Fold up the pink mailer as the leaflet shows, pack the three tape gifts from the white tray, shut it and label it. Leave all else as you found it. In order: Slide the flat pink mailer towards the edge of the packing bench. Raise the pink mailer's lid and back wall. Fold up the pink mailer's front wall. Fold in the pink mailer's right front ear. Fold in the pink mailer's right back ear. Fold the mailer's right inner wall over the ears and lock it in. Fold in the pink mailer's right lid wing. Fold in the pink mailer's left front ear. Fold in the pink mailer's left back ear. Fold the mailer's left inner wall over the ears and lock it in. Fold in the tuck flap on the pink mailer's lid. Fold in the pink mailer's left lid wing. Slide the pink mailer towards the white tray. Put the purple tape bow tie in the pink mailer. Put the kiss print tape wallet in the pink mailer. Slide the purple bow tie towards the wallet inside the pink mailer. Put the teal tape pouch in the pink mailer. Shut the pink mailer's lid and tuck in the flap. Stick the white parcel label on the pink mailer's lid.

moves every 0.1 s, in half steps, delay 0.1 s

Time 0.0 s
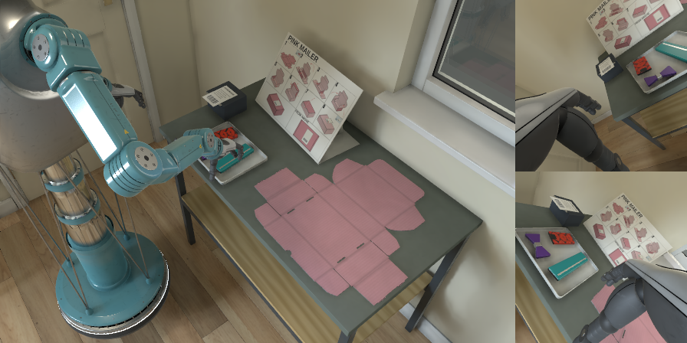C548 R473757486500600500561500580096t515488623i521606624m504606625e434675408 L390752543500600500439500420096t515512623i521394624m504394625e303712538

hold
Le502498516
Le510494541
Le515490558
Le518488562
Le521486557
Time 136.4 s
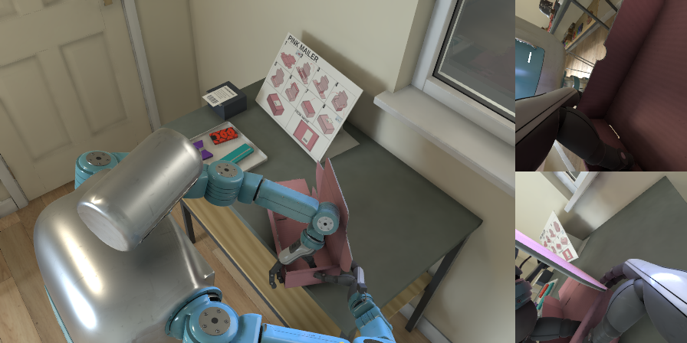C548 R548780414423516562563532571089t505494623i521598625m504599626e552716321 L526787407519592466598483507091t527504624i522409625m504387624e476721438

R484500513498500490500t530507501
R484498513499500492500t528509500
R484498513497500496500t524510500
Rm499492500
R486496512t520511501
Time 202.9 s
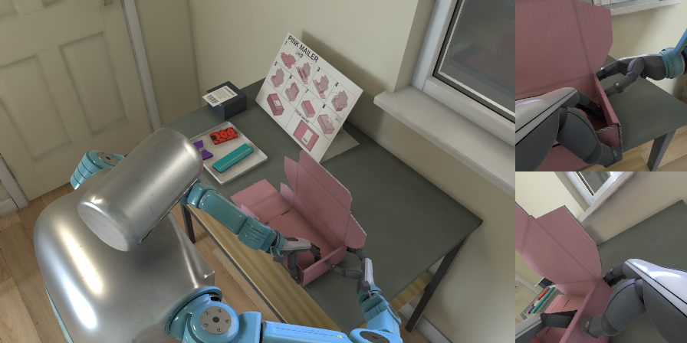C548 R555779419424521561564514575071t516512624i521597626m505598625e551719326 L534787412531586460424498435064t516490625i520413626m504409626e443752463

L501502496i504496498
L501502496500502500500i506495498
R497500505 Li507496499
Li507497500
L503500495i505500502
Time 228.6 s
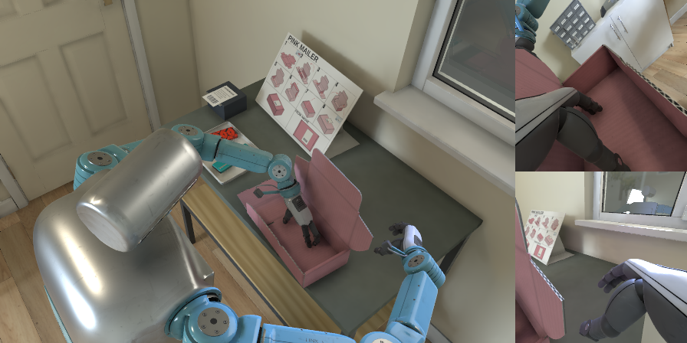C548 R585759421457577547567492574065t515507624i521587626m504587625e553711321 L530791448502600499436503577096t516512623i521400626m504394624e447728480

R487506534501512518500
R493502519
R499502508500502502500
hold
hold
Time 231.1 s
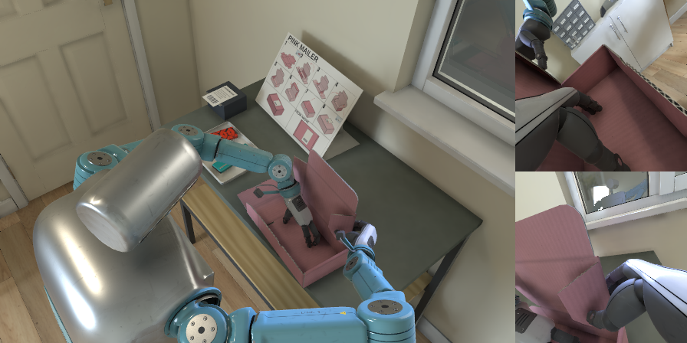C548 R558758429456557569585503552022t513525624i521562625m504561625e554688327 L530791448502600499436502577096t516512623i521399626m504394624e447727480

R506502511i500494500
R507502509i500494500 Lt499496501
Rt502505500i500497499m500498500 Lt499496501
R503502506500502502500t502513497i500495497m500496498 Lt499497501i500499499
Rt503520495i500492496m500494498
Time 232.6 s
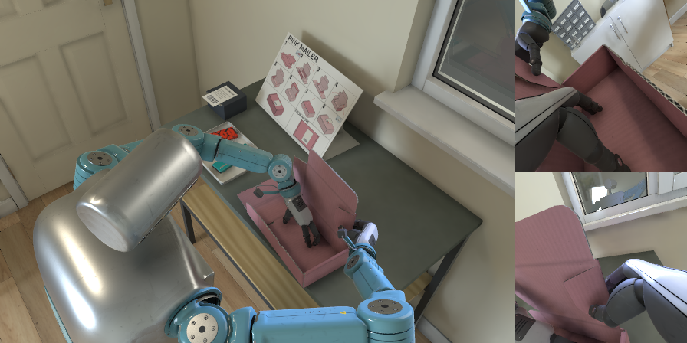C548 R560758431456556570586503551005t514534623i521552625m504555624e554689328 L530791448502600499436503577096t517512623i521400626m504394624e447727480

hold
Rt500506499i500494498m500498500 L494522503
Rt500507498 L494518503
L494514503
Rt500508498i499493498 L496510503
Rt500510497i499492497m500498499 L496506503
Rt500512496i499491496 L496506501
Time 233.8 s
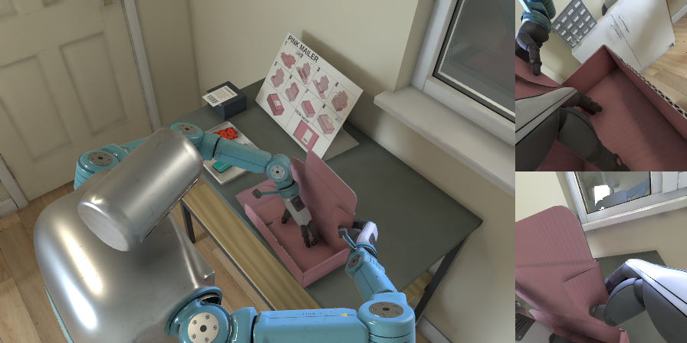C548 R559758431454556569584503553003t514534624i521551625m504552624e554691327 L529790448501600499434502575096t515511623i521399626m503394624e446727481

R495502505500492500500t501513496i499490496m500497499 L487506494502492502500
R495500505500490500500t501515495i498489495 L485508492502490502500
R494500503500490500500t501517494i498488494m500496498 L485508492500490502500e489492510
R494502503500492500500t501518494i498487494 L487506492498492502500
R494502503500492500500t501515495i499489495m500497498 L487506494500494502500
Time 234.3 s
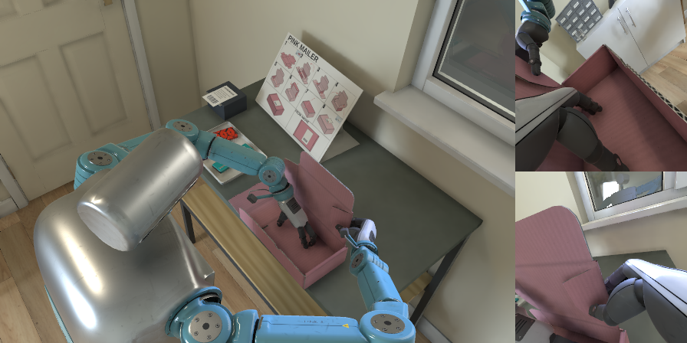C548 R557758432448556565579504561002t514534624i521550625m505552625e554697324 L526790446502600499428502569096t515511623i521400626m503394624e443726484

R496500503500492500500t501517494i498488495m500496498 L489506494500494502500
R498502502t501518494i499487495 L491506495500494502500
R500502502500498500500 L493508497
Rt500512496i499490496m500498499 L496512499
Rt500514496i497489496m500497499 L496514501
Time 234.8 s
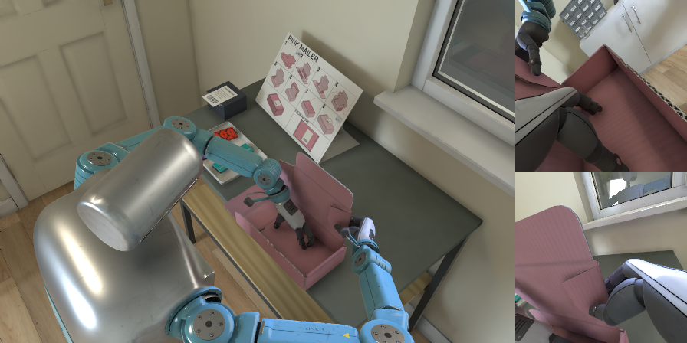C548 R557758432445556562576504564002t514534624i523550626m504552624e554702322 L524790445502600499424502565096t515511623i521400626m504394624e441725485

Rt500516495i497488495m500497498 L496518501
Rt500514495i499489495 L496520501
Rt500512496i499490496m500498499
Rt501514495i498490495m500497498
Rt501516495i497488495
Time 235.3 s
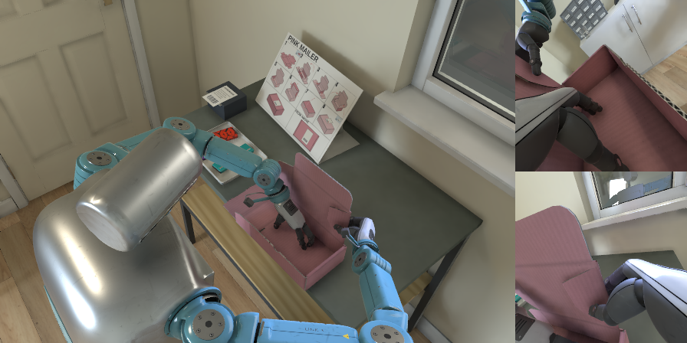C548 R556758432445556562576504565002t514534624i522550625m504552624e554703322 L524791445502600499424502565096t515512623i521400626m504395624e441726485

Rt501518494i498487494m500496498
Rt501513496i499491496m500497499
R502502500t500503499i501497499m500499500
R504500497t500499500i500501500m500501500 L494520501
R509502491t500498500i500501500m500501500
R516502483t500498500i500502500m500502500
R522500474t500498500i500502500m500502500
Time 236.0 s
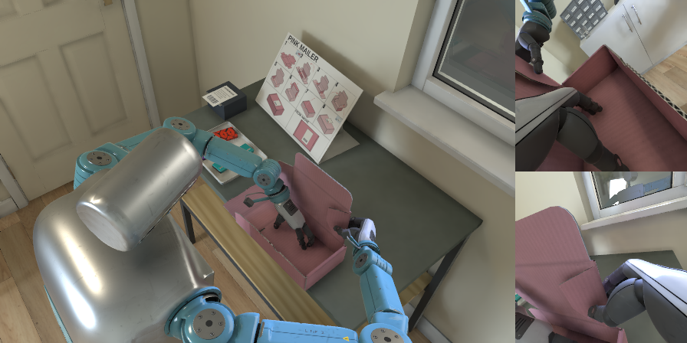C548 R557758431445556562576504565008t514531624i522553626m504554625e554703321 L524791445502600499424502565096t515512623i521400626m504395624e441726485

R525500466t500496499i500508499m500509500
R526500462499496496500t501490500i500517499m500513500
R526500460497492492500t501485500i499520499m500516500
R524500460494490487500t501483500i499521500m500517500
R520500460494488485500t500483500i499518500m500519500
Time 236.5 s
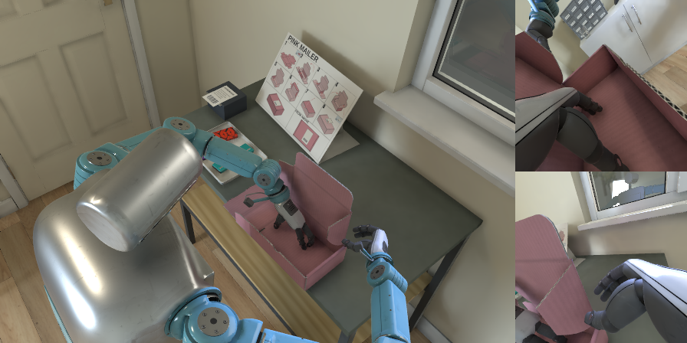C548 R564758421445560559574502567036t515519624i522571625m504569625e551710311 L524791445502600499424503565096t515512623i521400626m504395624e441726485

R519498465494488487500t500482500i500517500m500520500
R516500473496490488500t501485500i500517500m500520500
R508500487497494494500t501485499i500517500m500519500
Rt500487498i500511500m501514500
R502500502t500493499
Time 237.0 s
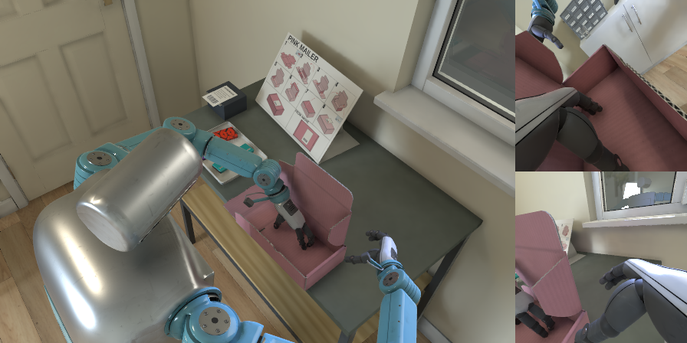C548 R567758414447567552568497573090t516494624i521600626m504599625e550710306 L524791445502600499424502565096t515512623i521400626m504395624e441726485

Ri500502500
hold
R495502495499496496500i500501500 L494510501t500489503i500504501m500506502
R483506484496490488500 L494490501t500479504i500511502m500509502
R472508474493486483500 L491474505500500500500t501468504i500518502m501513502
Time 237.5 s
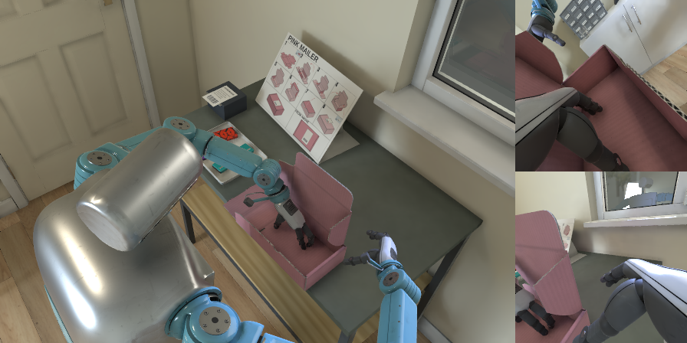C548 R566758413447568550567496574096t515489623i521603625m505604625e550710306 L524790445502600499424502565095t515509624i521402627m504396625e441725485

R462506465490482477500i500501500 L486466512497502496500t501470502i500516501m501511500
R456506462488478474500 L475472522497504492500t501480500i500508499
R453508461488476472500e492474473 L467480533494504489500t499521497i501478496m500500499
R453512459488476472500 L460486541494506487500t499522497i501481496m500504500
R455510460488476474500 L456492543494506487500t499521497m500505500
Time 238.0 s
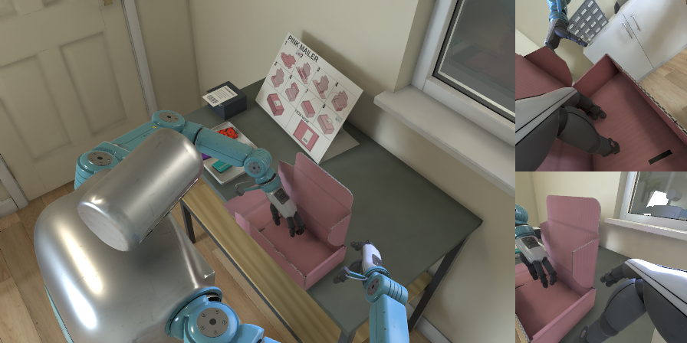C548 R556761402457584534550490586096t515489623i521602625m505604625e548705299 L518783450508600496426509567063t515487627i521411628m504408625e433723490

R472506476492484485500 L472496529495504491500t500506498i500498498
R491502491 L489500510t500499499i500503499m500505500
Lt500496500i500504500m500505500
R502502500500500500500 Lt500495500i500506500m500505500
Lt500495500i500506500m500505500
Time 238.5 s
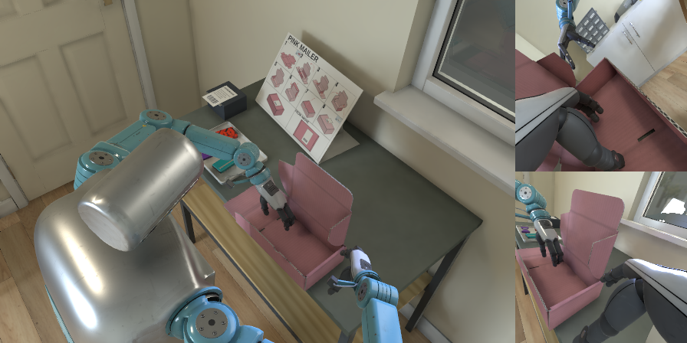C548 R551762398463589526541490591096t515489623i521602625m505604625e546703295 L513783455513599493429515569071t515498624i521407625m504416625e423724493

Lt500496500i500505500m500505500
R500500500 L500500500t500496500i500506500m500505500
R497498496 L498498502t500495500i500506500m500505500
R493498493497496496500 L495496507498502498500i500505500m500505500
R482500487495492491500 L482494517495502493500t500495500i500505500m500505500
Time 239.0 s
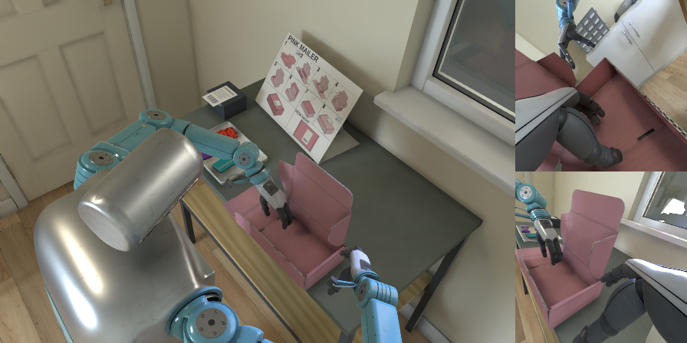C548 R551762397463589526541490591096t515489623i521602625m505604625e546703294 L513782455513599493429515569055t515490624i521417625m505424625e423724493

R466504479491484483500 L464494532494504489500t500496500i500505500m500505500
R455508485490480475500 L451496540494506485500t500496500i500505500m500505500
R452510503490478473500 L450496540492508485500t500496500i500505500m500505500
R448510528488478476500 L451500538492508485500t500495500i500505500m500505500
R445510547488478474500 L451502536494506485500t500495500i500505500m499505500
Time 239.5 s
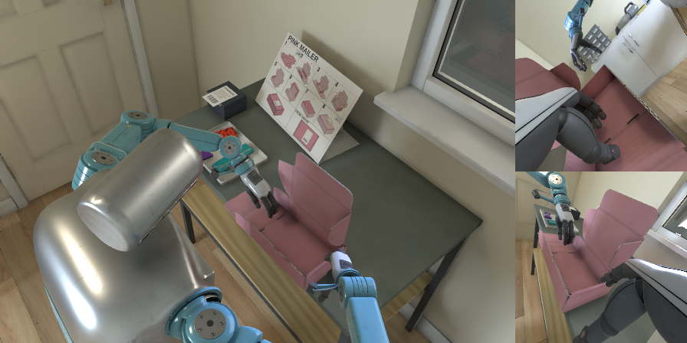C548 R543764394476596515526491596096t515489623i521602625m505604625e546702294 L504781463523596487434525571043t515485624i521423625m505431625e410726494

R446510555490478473500 L448504530494506485500t500495500i500505500m499505500
R447510553490478475500e527500585 L447506526492508485500t500495500i500505500m500505500
R458510559493482481500e522498592 L447508524492508485500t500495500i500505500m500506500
R475508575494488485500 L447508526494506485500t500495500i500505500m500506500
R488510581497494490500 L446508520494506487500t500495500i500505500m500506500
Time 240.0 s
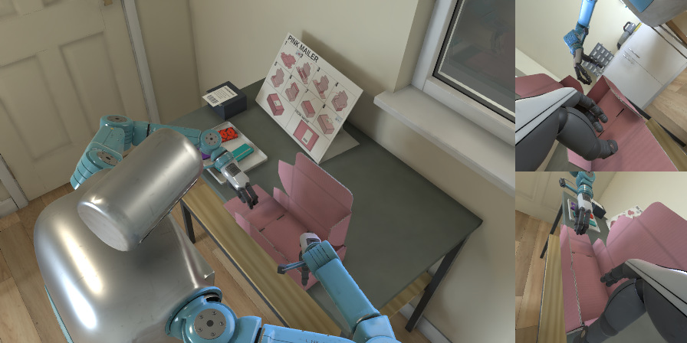C548 R530767408496600503506497600096t515489623i521602625m505604625e553703314 L491781470535591478443539572029t515478624i521431625m504438626e395728493

R499512575 L447508510494506487500t500495500i500505500m500506500
R511524559500498500500 L449510498494506487500t500495500i500505500m500506500e461492494
R519544542 L453510485495506491500t500495500i500505500m500506500
R518562528 L458510474497504492500t500495500i500505500
R515570516 L463508467497502494500t500494500i500505500
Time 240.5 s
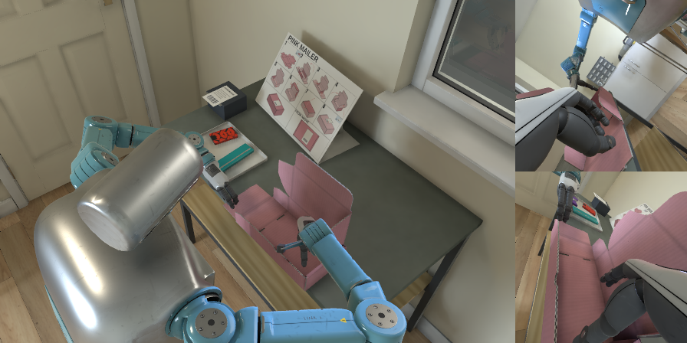C548 R531773425500600501502499600096t515489623i521602625m505604625e554706334 L477784471544585472452549573013t515471625i521438625m504448626e383727491

R509568507e492536515 L468510462497502496500t500494500i500505500
R504558501e493528509 L476508461497502496500t500494500i500505500
R502546502 L488508461497502496500t500494500i500505500
R502540500 L503508465t500494500i500506500
R500532500 L515506467t500494500
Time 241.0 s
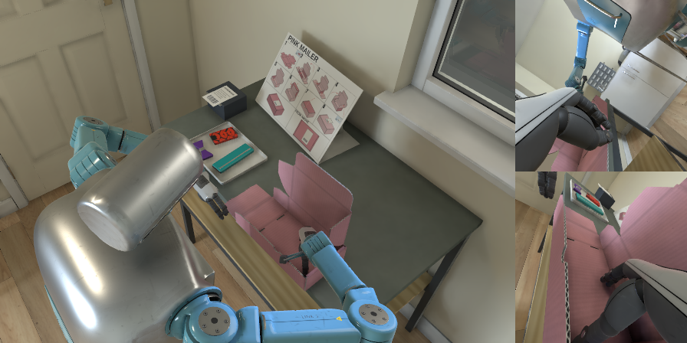C548 R533790427500600501502499600096t515489623i521602625m505604625e552715338 L470786461548582469456553572000t516462625i521446626m504450626e377726489

L524504472t500492497i499506497m500502498
Rt500502501 L531504475t501486494i499510495m500504497
Rm500502501 L531504477t501485494i499511496
R501520494t500503501 L523502480t502488496i499509497
Rm499503501 L513500492t501497500i499504499m501500501
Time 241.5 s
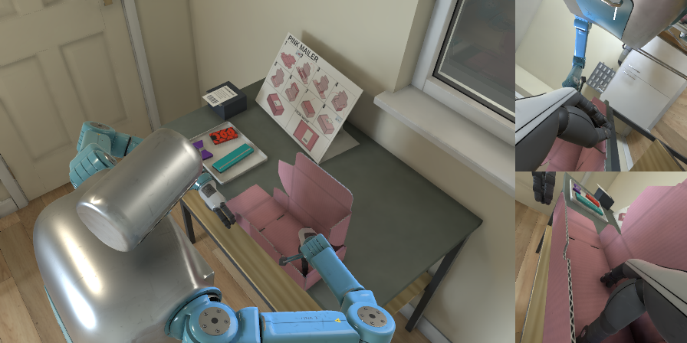C548 R533790428501600503502497600096t515488623i521602625m504602624e552717338 L476787453548582469456553572000t515457623i522449626m504451624e381731488

Rt500504501m499504501 Lt501499500i500502499
Li500501499
Rt501504501 Lt500499499m500500499
R501520496t501504501m500504501 Lt500498498
Rm500505501 Lt500497498i500503499
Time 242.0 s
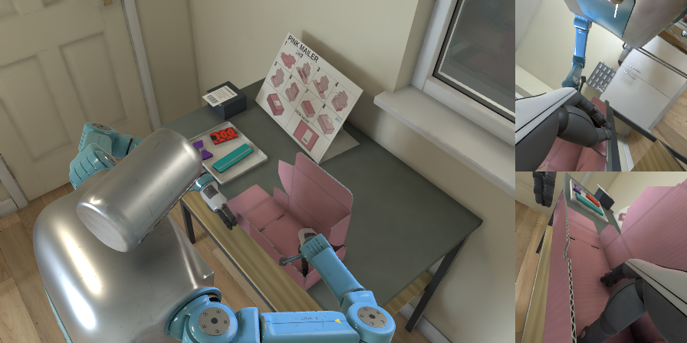C548 R533790428501600503502497600096t515489623i521602625m504603625e552717337 L477787453548582469456553572000t515459624i521448625m505451625e382732488

Rt501505501 Lt500497499
L503502504
Rm499505501
Rt501505501
Rt501506501m499506501
L505500503
L517502516498502500500
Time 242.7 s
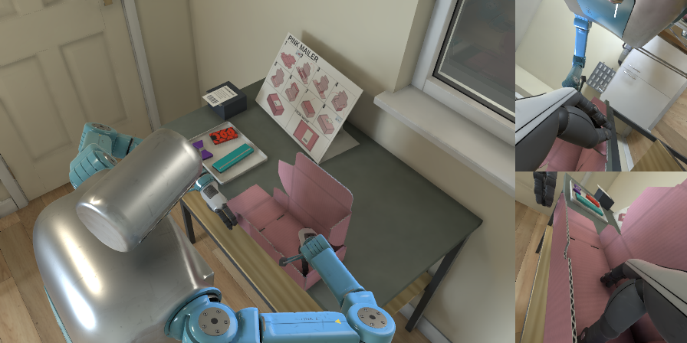C548 R533790428501600504502496600096t515489623i521602625m504603626e552717337 L477787453548582469456553572000t515458624i522449625m504450624e382732488

L529502530496502499500
L538502537494504499500
Rm500501500 L544500536490504500500e549518503
L549500529490504500500m500501500e555518504
Rm500499500 L554500520490504500500
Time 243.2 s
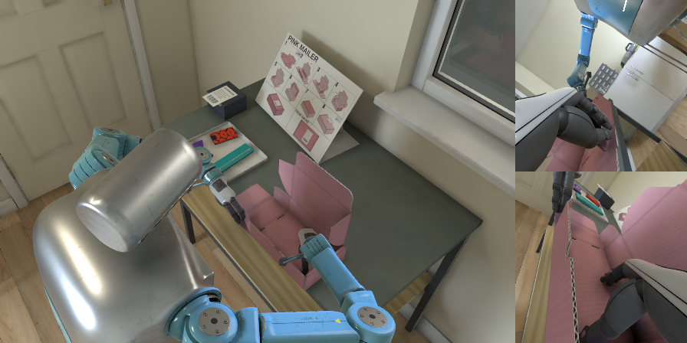C548 R533790428501600503502497600096t515491623i521602625m503607626e552717337 L485787459547580463458557571000t515458624i522449625m504450624e390736488

L554500508490504502500
Rm501498501 L554500498490504503500
L552500486491504505500
Rm501497501 L549502476491504507500
Rm501496501 L544502469491504507500
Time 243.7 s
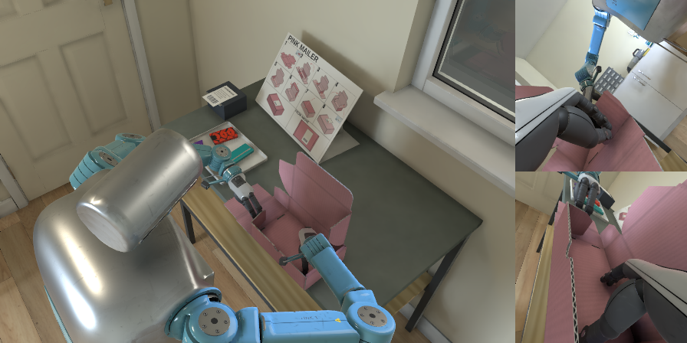C548 R533790428501600502502498600096t516491623i521602625m504607625e552717338 L498786460544577454460563567000t515459624i522449625m504451624e405741487

L537502462489506510500
Rm501495501 L528502455487506510500e537504490
Rt500504500 L519502453487506510500
Rm501494502 L507502454489504508500
Rm501493502 L500504458491504507500e503522483
